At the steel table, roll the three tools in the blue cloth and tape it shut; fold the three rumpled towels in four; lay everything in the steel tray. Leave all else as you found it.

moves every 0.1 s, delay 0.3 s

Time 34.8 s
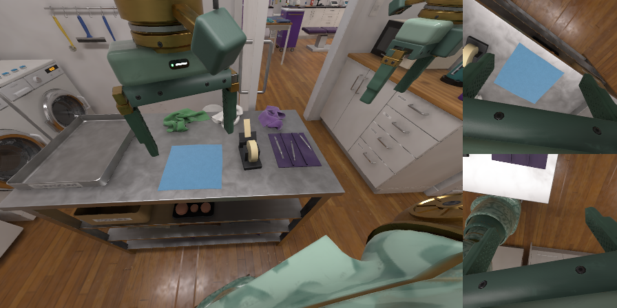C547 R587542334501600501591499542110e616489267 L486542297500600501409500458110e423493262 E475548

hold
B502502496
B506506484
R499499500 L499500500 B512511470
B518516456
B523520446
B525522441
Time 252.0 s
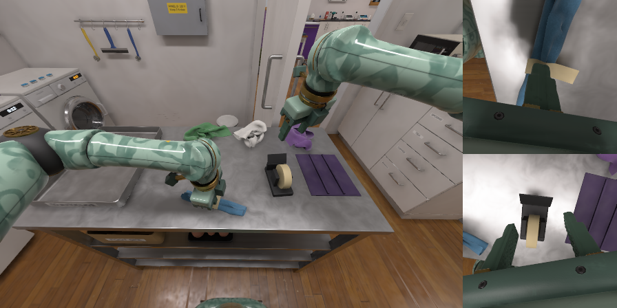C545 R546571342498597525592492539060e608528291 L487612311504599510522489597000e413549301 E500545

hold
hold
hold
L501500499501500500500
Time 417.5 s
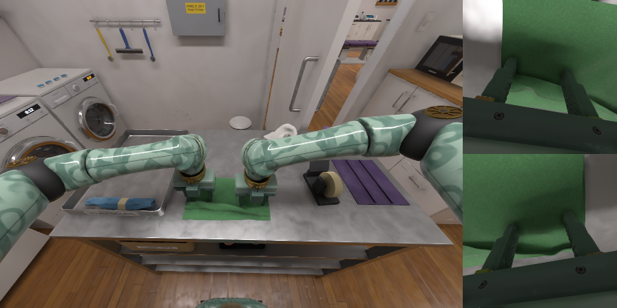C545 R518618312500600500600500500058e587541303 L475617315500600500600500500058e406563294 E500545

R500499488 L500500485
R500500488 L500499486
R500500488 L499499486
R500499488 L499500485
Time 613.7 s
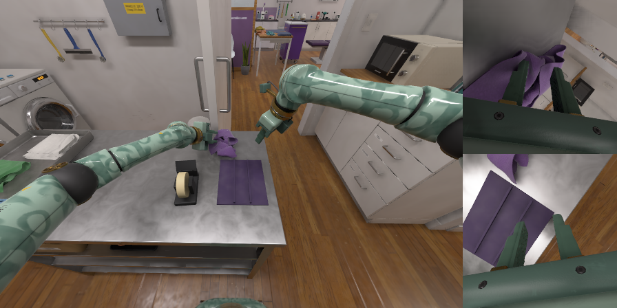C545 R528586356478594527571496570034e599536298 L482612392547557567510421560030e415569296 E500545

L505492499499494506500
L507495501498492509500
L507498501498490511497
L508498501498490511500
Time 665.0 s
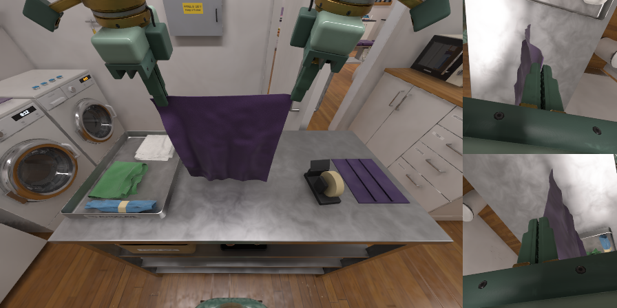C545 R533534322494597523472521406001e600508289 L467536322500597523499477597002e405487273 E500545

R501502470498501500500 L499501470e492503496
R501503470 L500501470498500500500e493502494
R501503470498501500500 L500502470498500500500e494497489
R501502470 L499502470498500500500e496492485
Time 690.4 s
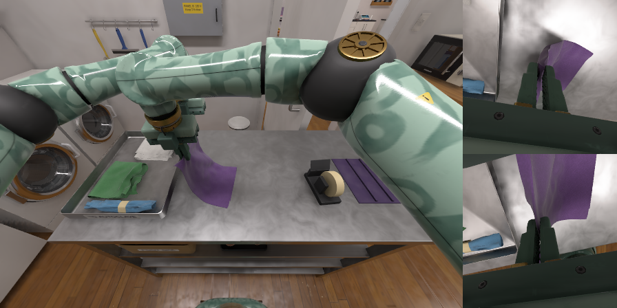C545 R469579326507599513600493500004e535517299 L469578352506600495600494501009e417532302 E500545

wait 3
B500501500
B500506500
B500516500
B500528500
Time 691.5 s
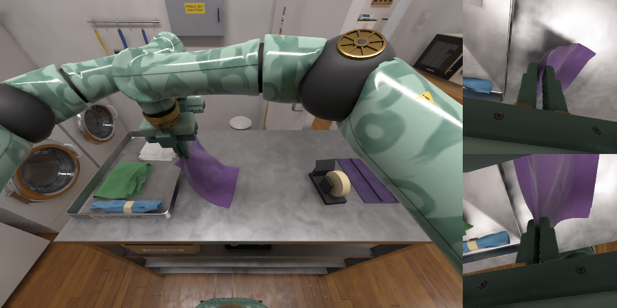C545 R468578327507599512600493500004e533517298 L468577352506600495600494500009e416531302 E500545

B500546500
B500542500
B500534500
B500524501
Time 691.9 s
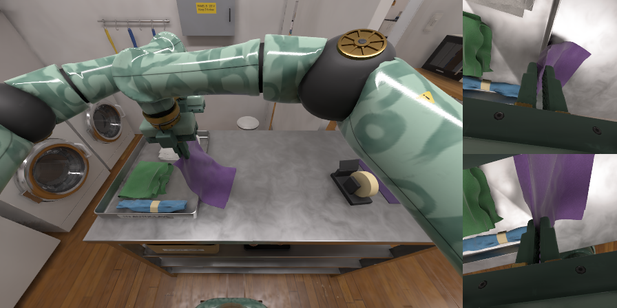C545 R469578327508599512600492500004e534517298 L469578352506600495600494501009e417531302 E500545

B500513500
hold
hold
hold
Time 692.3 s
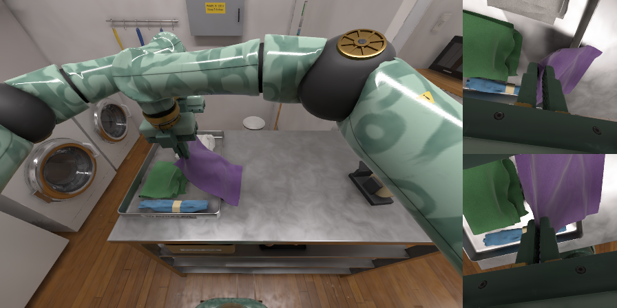C545 R469578327508599512600492500004e534517298 L469578352507600495600493500009e417532302 E500545

hold
hold
hold
hold
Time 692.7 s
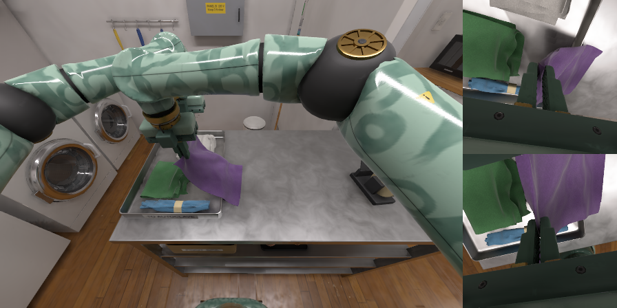C545 R469578327507599512600492500004e533517298 L468578352506600495600494500009e417531302 E500545

hold
hold
R499501500 L499501500
R498503501 L498503501
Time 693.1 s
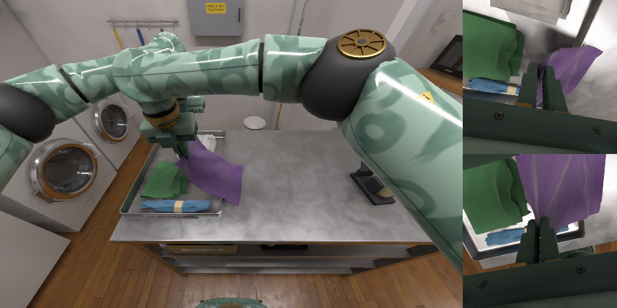C545 R469578327507599512600492500004e534517298 L468578352506600495600494501009e417531302 E500545

R496507503 L496507503
R494511504 L494511504
R493512505 L493512504
R494511504 L494510504
R495508502500500501500 L495508503
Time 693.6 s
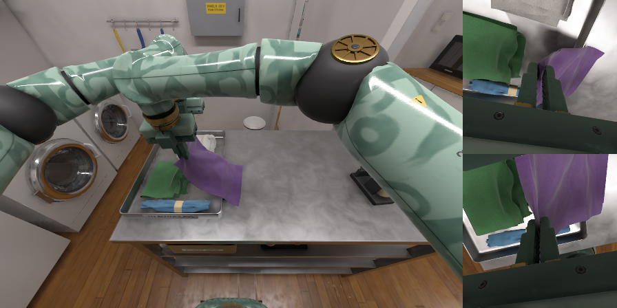C545 R468580327508599512600492500004e532519298 L467579353506600495600494500009e417533302 E500545

R497504502 L497504501501500499500
L499501500
L500500500500500500500
hold
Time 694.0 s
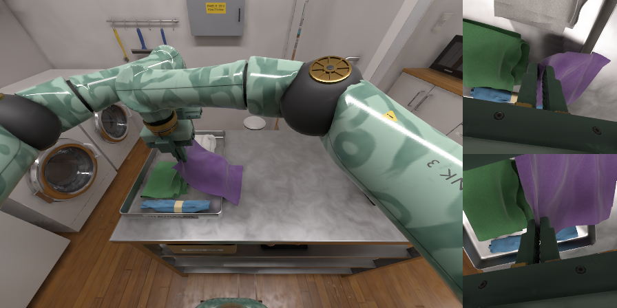C545 R465585329507599512600493500004e529523298 L465584355506600495600494500009e416536302 E500545

hold
B500501500
B500508500
B500520501
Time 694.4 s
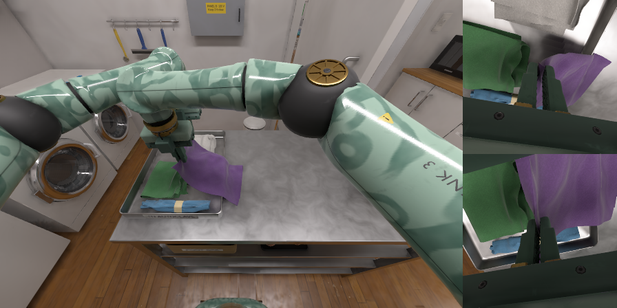C545 R465585330507599512600493500004e529524298 L464585355507600495600493500009e415537302 E500545

L497500499 B500529502
B500530502
B500522501
hold
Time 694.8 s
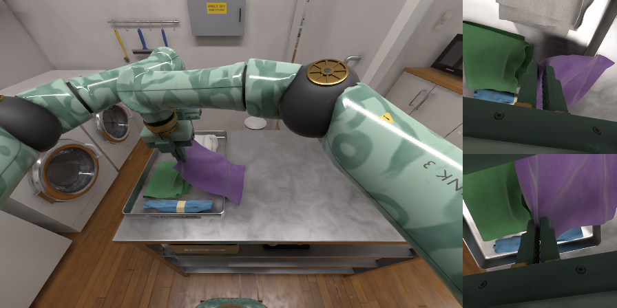C545 R464585330506599512600494500004e528524298 L464585355506600495600494500009e414536302 E500545

hold
hold
R499500499
hold
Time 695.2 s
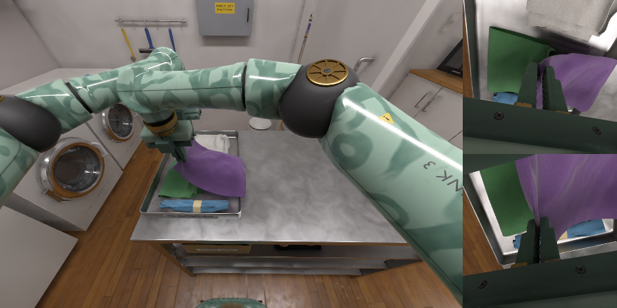C545 R465585330507599512600493500004e530524298 L465585355507600495600493500009e416537302 E500545

hold
hold
hold
hold
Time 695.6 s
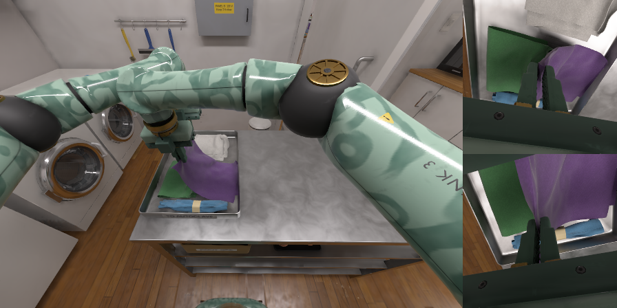C545 R465586330507599512600493500004e529524298 L464585355507600495600493500009e416537302 E500545

hold
R499500499 L499500499
R497500499 L497500499
R495502499 L495502499
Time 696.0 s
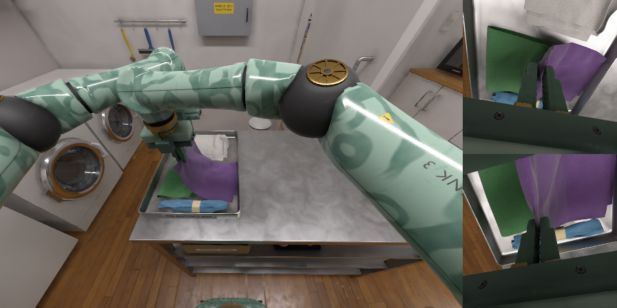C545 R465585330507599512600493500004e529524298 L464585355507600495600493500009e415537302 E500545

R494503499 L495503499
R496505500501500502500 L496505499500501502500
R498507500501500503500 L498507500500501503500
R501509500500500504500 L502509500500500503500
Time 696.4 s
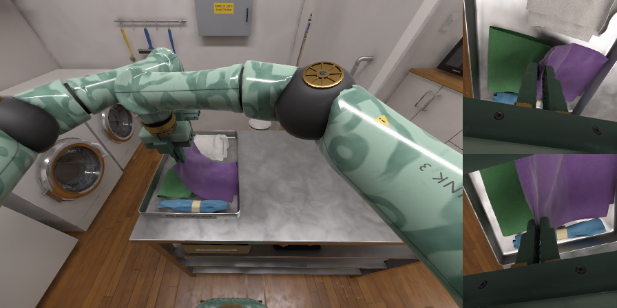C545 R463586329507599512600493500004e527524297 L463585355507600495600493500009e414537302 E500545

R504511500500500504500 L504510500500500504500
R506511500500500505500 L506511500500500505500
R507509500500500505500 L506510500501500505500
R506508499500500505500 L506508500501500505500
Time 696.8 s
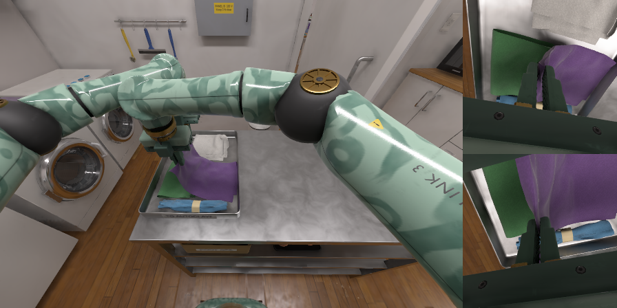C545 R462589330503599512600497500004e529526298 L462589355503600495600496500009e415538302 E500545

R505506499500500504500 L506506499500500504500
R504504499499500503500 L505505499
R503502500 L503503500500500501500
R501501499
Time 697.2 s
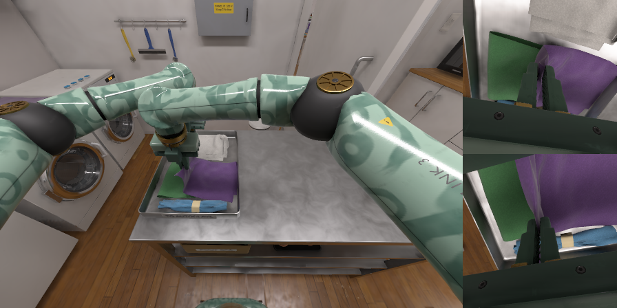C545 R465594330496599513600504500004e536528302 L465593355496600495600504500009e420540303 E500545

L500499499
hold
hold
R502499499501500501500 L502499500500500501500
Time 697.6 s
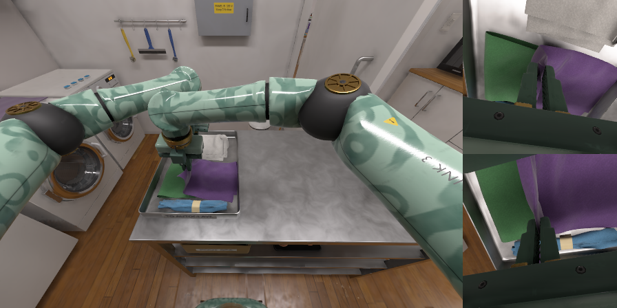C545 R466595330493599512600507500004e539529303 L466595355493600495600507500009e422540304 E500545

R504498499501500502500 L504498499500500502500
R508497499500500503500 L508497498501500503500
R511497498500500504500 L511497498501500504500
R515498497500500505500 L514498498500500505500
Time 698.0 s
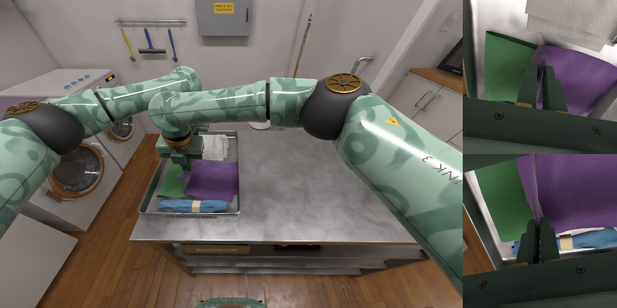C545 R467595330493599512600507500004e540529303 L466595355493600495600507500009e423540304 E500545

R516499497500500505500 L516498497500499506500
R516500497500500505500 L516499497500500506500
R516502496500500506500 L516502497500500506500
R516504497499500506500 L516504497500500505500
